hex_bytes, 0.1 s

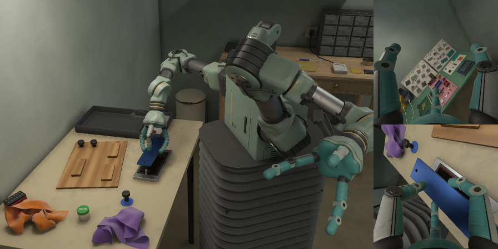R -151 826 1263, -14 79 -60, 18 62 77, 54, tips 0 -30 145, 34 17 147, -33 16 146. L 210 435 533, -69 7 -72, -71 13 69, 142, tips 0 82 147, 71 -41 147, -71 -41 147. Base. Camera 915, -1 49 87, 100 2 0

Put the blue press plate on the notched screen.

8018088158078087FFB9F800800800800800800800800800800800800800800800000800800800800800800800800800800800800
